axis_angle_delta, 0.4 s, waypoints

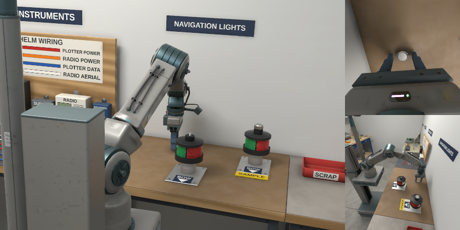R 679 -65 21, 0 0 -100, -100 -6 0, 52. Camera -878 -347 601, 94 18 -28, 20 -98 4

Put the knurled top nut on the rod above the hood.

position: 0.0 0.0 -0.5; rotation: -0.28 -0.95 0.15 0.2
